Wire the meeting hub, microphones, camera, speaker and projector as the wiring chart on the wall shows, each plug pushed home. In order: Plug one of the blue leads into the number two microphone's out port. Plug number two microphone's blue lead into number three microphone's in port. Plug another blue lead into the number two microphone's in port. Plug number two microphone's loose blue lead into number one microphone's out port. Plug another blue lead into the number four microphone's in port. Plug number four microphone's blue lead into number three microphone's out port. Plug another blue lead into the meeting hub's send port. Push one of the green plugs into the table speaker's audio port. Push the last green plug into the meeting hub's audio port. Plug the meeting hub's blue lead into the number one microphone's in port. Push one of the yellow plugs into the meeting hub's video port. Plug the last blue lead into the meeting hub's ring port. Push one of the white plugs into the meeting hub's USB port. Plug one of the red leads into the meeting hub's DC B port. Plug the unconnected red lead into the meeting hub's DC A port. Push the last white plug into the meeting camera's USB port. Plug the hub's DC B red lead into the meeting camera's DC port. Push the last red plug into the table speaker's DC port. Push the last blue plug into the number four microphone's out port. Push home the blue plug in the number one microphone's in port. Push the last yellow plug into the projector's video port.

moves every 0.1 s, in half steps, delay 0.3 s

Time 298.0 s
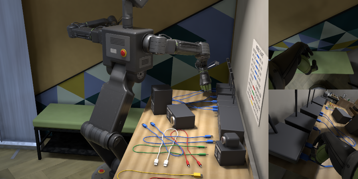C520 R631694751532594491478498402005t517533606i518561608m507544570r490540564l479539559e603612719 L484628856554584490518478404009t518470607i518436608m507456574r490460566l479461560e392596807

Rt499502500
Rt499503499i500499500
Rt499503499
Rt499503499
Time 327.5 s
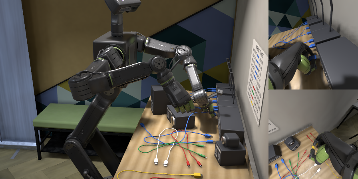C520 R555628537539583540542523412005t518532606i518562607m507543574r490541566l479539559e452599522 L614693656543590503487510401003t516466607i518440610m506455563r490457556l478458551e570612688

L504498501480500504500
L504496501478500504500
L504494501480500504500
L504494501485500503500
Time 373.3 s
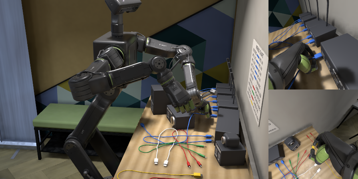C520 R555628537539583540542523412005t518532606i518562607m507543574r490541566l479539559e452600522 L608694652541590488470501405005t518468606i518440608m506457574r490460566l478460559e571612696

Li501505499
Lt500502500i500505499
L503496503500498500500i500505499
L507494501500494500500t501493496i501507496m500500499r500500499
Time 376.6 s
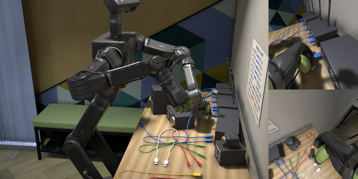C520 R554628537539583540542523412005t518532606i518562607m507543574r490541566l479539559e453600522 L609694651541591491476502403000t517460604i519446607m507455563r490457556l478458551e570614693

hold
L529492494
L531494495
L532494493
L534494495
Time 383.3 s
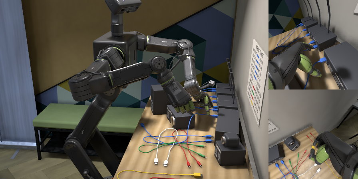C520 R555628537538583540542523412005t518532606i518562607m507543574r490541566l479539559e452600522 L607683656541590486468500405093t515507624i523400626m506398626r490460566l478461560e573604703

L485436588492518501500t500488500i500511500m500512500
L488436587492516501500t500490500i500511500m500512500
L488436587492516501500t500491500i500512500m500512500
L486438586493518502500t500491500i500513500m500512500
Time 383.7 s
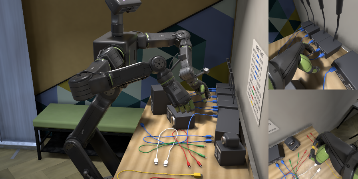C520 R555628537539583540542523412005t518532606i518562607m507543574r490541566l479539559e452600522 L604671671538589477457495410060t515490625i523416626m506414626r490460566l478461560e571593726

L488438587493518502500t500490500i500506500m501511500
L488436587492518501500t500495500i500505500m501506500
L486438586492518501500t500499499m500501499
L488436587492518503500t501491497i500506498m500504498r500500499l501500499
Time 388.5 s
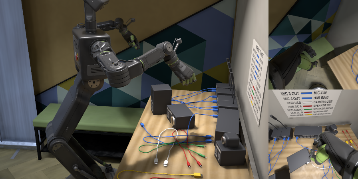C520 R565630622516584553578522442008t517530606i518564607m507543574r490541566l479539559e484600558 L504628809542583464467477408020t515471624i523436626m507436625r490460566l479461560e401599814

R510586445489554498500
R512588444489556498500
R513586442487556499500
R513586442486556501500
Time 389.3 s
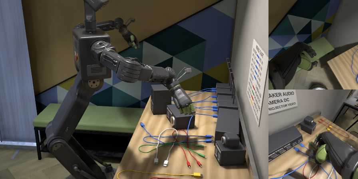C520 R571664599543589515519508402011t517528606i517566607m507543574r490541566l479539559e495597562 L504628808542583464467478408020t515471624i523436626m507436625r490460566l479461560e401599814

R511574459492538503500
R507558474496524502500
R501538487499510502500
R498518496
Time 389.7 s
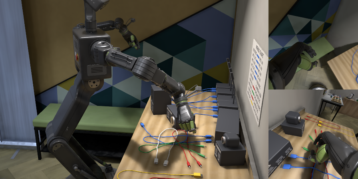C520 R575683586542591492481500402011t517528606i517566607m507543574r490541566l479539559e511598572 L505628809542583464467477408020t515471624i523436626m507436625r490460566l479461560e401599814

hold
hold
hold
hold
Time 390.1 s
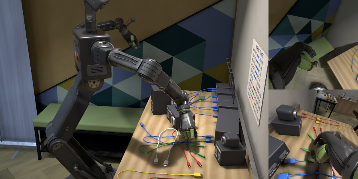C520 R575691584540591488473498404011t517528606i517566607m507543574r490541566l479539559e517602577 L504628808542583464467477408020t515471624i523436626m507436625r490460566l479461560e401599814

hold
hold
R498498499
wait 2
R498484499
R497468500500502497500
R497450500
R497444500500500497500
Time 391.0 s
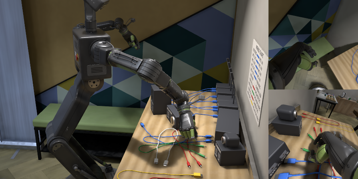C520 R575691584540591488474499404011t517528606i517566607m507543574r490541566l479539559e517602578 L504628809542583464467477408020t515471624i523436626m507436625r490460566l479461560e401599814

R497452503497500500500
R497470503497502503500
R499484502
R500494500499500502500
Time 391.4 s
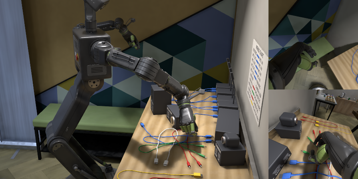C520 R575681584542590487473499404011t517528606i517566607m507543574r490541566l479539559e513599574 L504628809542583464467477408020t515471624i523436626m507436625r490460566l479461560e401599814

hold
hold
hold
R497498500
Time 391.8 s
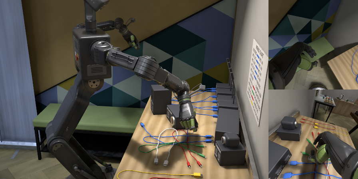C520 R575678584540591486472497404011t517528606i517566607m507543574r490541566l479539559e513598574 L505628809542583464467477408020t515471624i523436626m507436625r490460566l479461560e401599814

B499495499
B498490498
R498500496 B498490498
hold
hold
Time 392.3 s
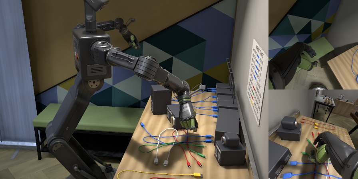C520 R575677584540591485472497404011t517528606i517566607m507543574r490541566l479539559e513598573 L505629808542583464467477408020t515471624i523436626m507436625r490460566l479461560e402599813

hold
hold
hold
hold
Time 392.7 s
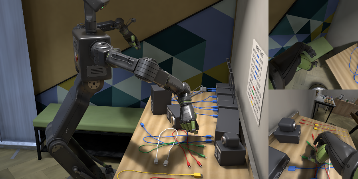C520 R575678579540591486472497404011t517528606i517566607m507543574r490541566l479539559e513598570 L506628804542584465466478408020t515471624i523436626m507436625r490460566l479461560e402599810

hold
R498512499
R499526504503498500500
R500542506
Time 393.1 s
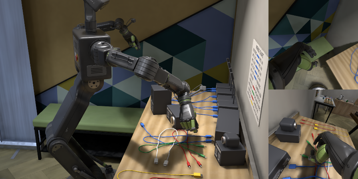C520 R575677581540591485472497404011t517528606i517566607m507543574r490541566l479539559e513598571 L505629805542583464467477409020t515471624i523436626m507436625r490460566l479461560e402599811

R500550506501498498500
R500544503501498498500
R499530502
R497514497
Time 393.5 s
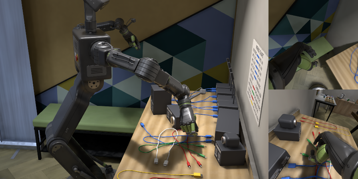C520 R575683581540591487473498404011t517528606i517566607m507543574r490541566l479539559e515600572 L505628805542583464467477409020t515471624i523436626m507436625r490460566l479461560e402599811

hold
R497498500
hold
hold
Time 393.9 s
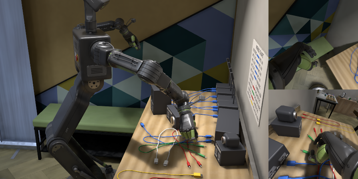C520 R576691582540591488474499404011t517528606i517566607m507543574r490541566l479539559e517602574 L505628805542583464467477409020t515471624i523436626m507436625r490460566l479461560e402599811

hold
R511508499
R524520500
R531530501
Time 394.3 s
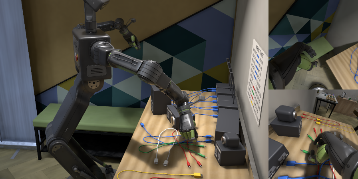C520 R575691582540591488474499404011t517528606i517566607m507543574r490541566l479539559e517602574 L505628805542583464467477409020t515471624i523436626m507436625r490460566l479461560e402599811

R531536501
R518532500
R506526500
R498522499
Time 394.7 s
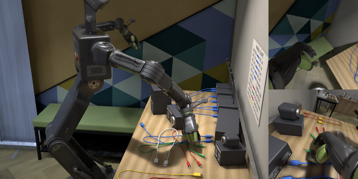C520 R580695582540591488474499404011t517528606i517566607m507543574r490541566l479539559e520605578 L505628805542583464467477408020t515471624i523436626m507436625r490460566l479461560e402599811

R498518499
R498510499t500500501
R497508497
Rt500499502i500500501
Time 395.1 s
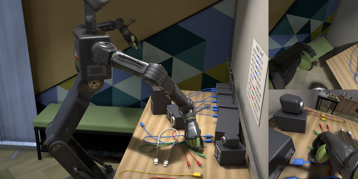C520 R583702582540591488474499404011t517528606i517566607m507543574r490541566l479539559e523608582 L505628805542583464467477409020t515471624i523436626m507436625r490460566l479461560e402599811

hold
Rt500498503
hold
Rt499498503
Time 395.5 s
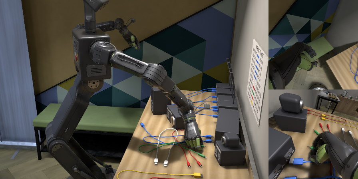C520 R583702582541590488474499404010t518529605i517566607m507543574r490541566l479539559e523609583 L505628805542583464466477409020t515471624i523436626m507436625r490460566l479461560e402599811

hold
hold
Rt499497503
R500502497t499496503
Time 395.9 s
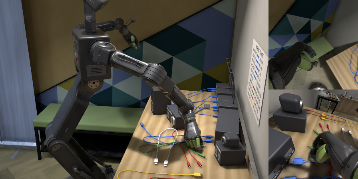C520 R583702582541590488474499404010t518529606i518565608m507543574r490541566l479539559e523609583 L505628805542583464466477409020t515471624i523436626m507436625r490460566l479461560e402599811

R498486499i499501501
R500476500500510500500i500501500
R499474502498530499500t499499500
R499486504498540499500t500501498i500500499
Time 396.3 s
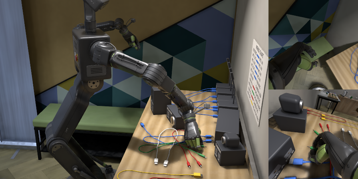C520 R582701582541591488474499404011t518528607i518566608m507543574r490541566l479539559e523609582 L505628805542583464466477409020t515471624i523436626m507436625r490460566l479461560e402599811

R499508504499530502500t500502498
R499520502499510502500e513510525
R496518499500486500500
R497512497501470498500
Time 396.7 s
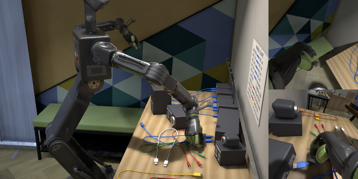C520 R583698582537590480455499411013t517526607i517566608m507543574r490541566l479539559e525608585 L505628805542583464467477408020t515471624i523436626m507436625r490460566l479461560e402599811

R495510496500468500500
R495510496500474500500
Rm499500500
R496508499500496503500
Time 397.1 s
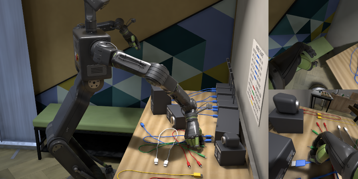C520 R583702583540590484465499406012t518528606i517566608m507543574r490541566l479539559e526609586 L505628805542583464466477409020t515471624i523436626m507436625r490460566l479461560e402599810

Rt497500501
Rt496500501i500500501m500501501
Rt496499501
Rt495499501
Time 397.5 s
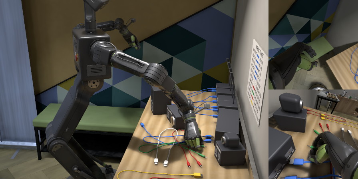C520 R583702583541591487473499404011t520528606i517566607m506543574r490541566l479539559e524608583 L505628805542583464467477409020t515471624i523436626m507436625r490460566l479461560e402599811

hold
Rt495499501
hold
Rt495498501
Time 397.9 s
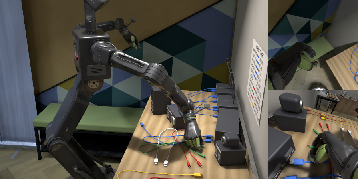C520 R583702583541591487473499404011t519528606i518566608m506544574r490541566l479539559e524608583 L505628805542583464466477409020t515471624i523436626m507436625r490460566l479461560e402599811

Rt494498502
Rt498504501i500495500
R496506499t499504501
R495504496i500495500
Rt499503500i501495500
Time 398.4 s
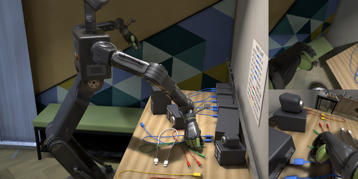C520 R583702583541591487473499404011t518528606i518566608m506544574r490541566l479539559e524608583 L505628805542583464466477409020t515471624i523436626m507436625r490460566l479461560e402599811

R497502495i501495500
Rt499498500i501495500
R497502497t499496500i500495500
Ri500495500
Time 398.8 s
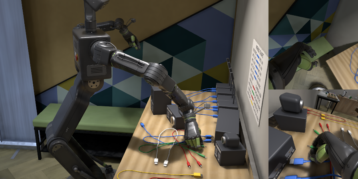C520 R583702583540591488473499404005t518532606i518561608m506544574r490541566l479539559e524608583 L505628805542583464467477409020t515471624i523436626m507436625r490460566l479461560e402599811

Ri500495500
Rt500503499i501498498m500499499
Rt501510497i502493495m500500497r500500498l500501498
Rt501516494i503488491m500500497r500500497l501500497
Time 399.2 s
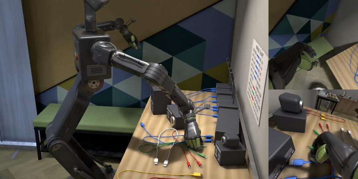C520 R582702582540591487473498404004t518530605i519555608m506544574r490541566l479539559e524608583 L505628805542583464466477409020t515471624i523436626m507436625r490460566l479461560e402599811

Rt500515493i502487491m500500497l501501497
Rt501516492i503484489m500500497r500500497l501501497
Rm500500497r500500497
Rm500500497l500500498
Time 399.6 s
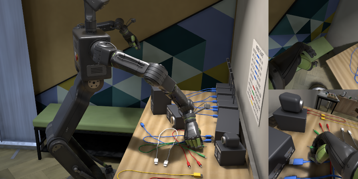C520 R582702583540591487473499404000t519533605i520554607m506544572r490541564l479539558e524608583 L505628805542583464467477409020t515471624i523436626m507436625r490460566l479461560e402599811

Ri504484490m500500497r500500497l500500498
R497492500 L498498499
R493476505500498500500i504483489m500500497r499501497l500501498
R486454517501496498500t500514492i503485490m500500497l500501498
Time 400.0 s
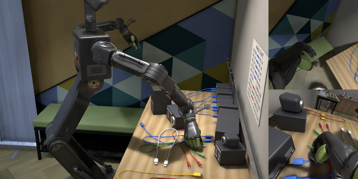C520 R582702583540591487473499404000t519534606i519554608m506544568r491541560l479540554e524608583 L505628805542583464467477409020t515471624i523436626m507436625r490460566l479461560e402599811

R470434535504494498500t500509495i502489493r500501498
R455426551504492498500t500506496i502492495m500501498r500501498l500501499
R448430563504492498500t500508495i501490493
R443440572506490500500t500510494i501488492m500501499r500502499
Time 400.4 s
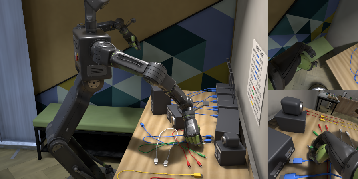C520 R581697584540591488474499403000t518534606i519553608m506544565r490541557l479541552e522606581 L506628805542583464467477409020t515471624i523436626m507436625r490460566l479461560e402599810

R440448578504490501500t501512493i500487491
R438458581502490501500t502513492i500486490e512486510
R435468584500490503500t502515491i502484489e524488524
R434476586500490503500i504484489
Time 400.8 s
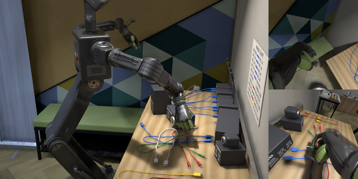C520 R571682598542591494481502402000t517534607i522553608m506545563r490542556l478542551e517600575 L505628805542583464466477409020t515471624i523436626m507436625r490460566l479461560e402599810

R433482587499492504500t502515491
R433488587498492506500
R431492589496492507500e552508577
R431496589496492507500e557496599
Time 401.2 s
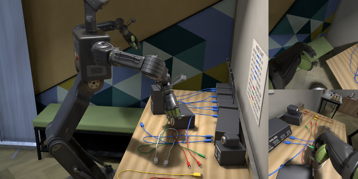C520 R557675616541591498488503401000t518535606i519553608m506545563r490543556l478542551e522598579 L505628805542583464467477409020t515471624i523436626m507436625r490460566l479461560e402599811

R431500589495492506500e557484624
R431502589496492505500e550478638
R433504587497492503500e536484642
R431508586497492503500e522496643
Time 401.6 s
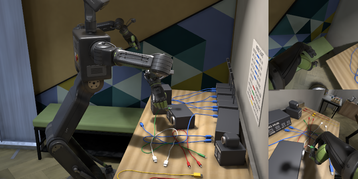C520 R543673635537593498494500400000t518535606i519553608m506545563r490543556l478542551e533599596 L505628805542583464467477408020t515471624i523436626m507436625r490460566l479461560e402600811

R431510586499492502500e507498644
R432516581500490500500e491510638
R432522581501490498500e482532622
R432532581503490497500t501513492i503486490
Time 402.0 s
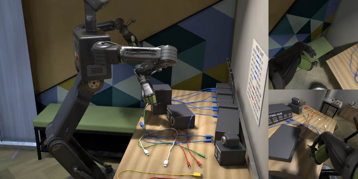C520 R528674654536593497501496400000t518535606i519553608m506545563r490543556l478542551e541596626 L505629806542583464467477409020t515471624i523436626m507436625r490460566l479461560e402599811

R438540578504490493500t500509495i502490494m500500499e464574593
R447548570505490491500t500506496i502492495e461594567
R461554554505490494500t500507496i501491495e461598535
R477552536504494495500t501509495i501489493e468584512
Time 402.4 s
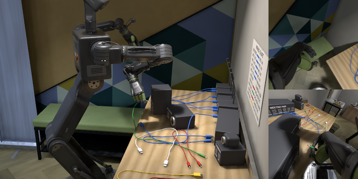C520 R514679672538593499508496400000t518535606i519553608m506545563r490543556l478542551e538602653 L505628806542583464467477409020t515471624i523436626m507436625r490460566l479461560e402599811

R491542516t501510494i501488492m500500501e477562499
R499526504501498498500t501512493i503486491e489538491
R500510500t501511493i502487491
Rt501506496i501491495
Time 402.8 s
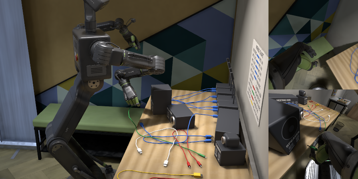C520 R506690685542591504513498401000t518534606i519554609m506545562r490543556l478542551e530622663 L505628805542583464467477409020t515471624i523436626m507436625r490460566l479461560e402599811

R500498497i501492495
hold
hold
hold
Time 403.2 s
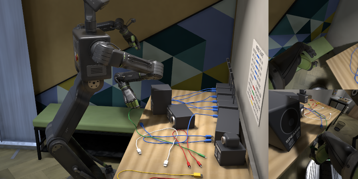C520 R506694686543590504514498401000t518534606i520554609m506545563r490543556l478542551e528627662 L505628805542583464466477409020t515471624i523436626m507436625r490460566l479461560e402599811

hold
R500500497
hold
hold
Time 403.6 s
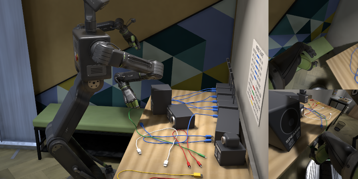C520 R506694686542590504514498401000t519534606i519554609m506545563r490543556l478542551e529627662 L505628805542583464467477409020t515471624i523436626m507436625r490460566l479461560e402599811

hold
L501502480502504501500t500512500i500488500m500488500
L504506461500510503500t500524500i500476500m500476500
L516514439499520504500t500523500i500477500m500477500
L530522423497530503500
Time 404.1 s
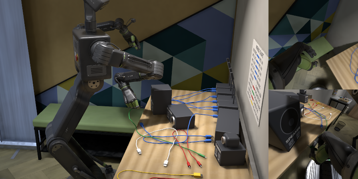C520 R506694686543590504514498401000t519534606i519554609m506545563r490543556l478542551e529627661 L505629805542583464466477409021t515471624i523435626m507435625r490460566l479461560e402599811

L542528412496538502500
L547530409496542502500
L552532410495544503500
L554532410493546502500e584462507
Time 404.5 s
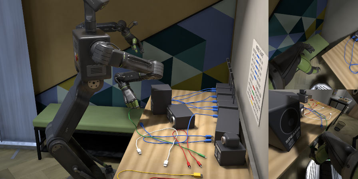C520 R506694686543590504514498401000t519534606i519554609m506545563r490543556l478542551e529627661 L510633791533584457452475416069t515495624i524411626m507411625r490460566l479461560e407596812

L558532412492546503500
L558530415493548502500
L559532414492548503500
L562532413493548505500
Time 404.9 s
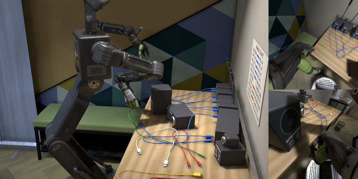C520 R506694686542590504514498401000t519534606i519554609m506545563r490543556l478542551e529627661 L520640772514582445428471438070t515496624i524410626m507410625r490460566l479461560e423589814

L563532412493548505500
L563532412495548503500
L562532411496548505500
L560534409496548505500e619530439
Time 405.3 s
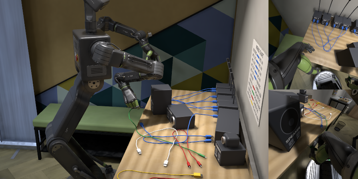C520 R506694686543590504514498401000t519534606i519554609m506545563r490543556l478542551e529627662 L532648753490579440412465469070t515496624i524410626m507410625r490460566l479461560e446585812

L559534408498548506500
L554534407499548507500
L545536402503548505500
L533536401507546504500
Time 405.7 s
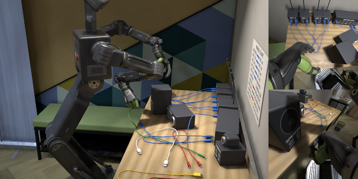C520 R506694686543590504514498401000t519534606i519554609m506545563r490543556l478542551e528627662 L544656735465576445408460503070t515496624i524410626m507410625r490460566l479461560e472589801

L509544413513532501500
L486552430515516497500
L483548456511506496500
L490534475
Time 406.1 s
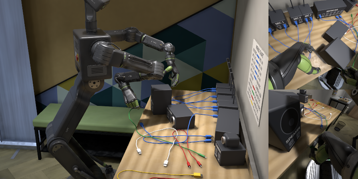C520 R506694686542590504514498401000t519534606i519554609m506545563r490543556l478542551e528627662 L553664715445575463417455532070t515496624i524410626m507410625r490460566l479461560e493599781

L498518490
hold
L498498499
hold
